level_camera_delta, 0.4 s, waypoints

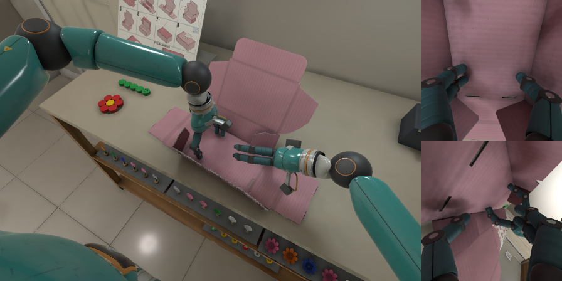R 85 501 318, -72 48 51, -68 -62 -38, 77, tips 0 -47 145, 12 47 147, -12 47 147. L -26 540 378, 9 100 -4, -59 2 -81, 87, tips 0 53 146, 12 -51 147, -12 -51 147. Base. Camera 1320, -4 81 58, 100 4 0

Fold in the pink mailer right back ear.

R506497495500500500501t500500500i500500500m500500500 L499518499500500499501t500498500i500500500m500494500 B500500500
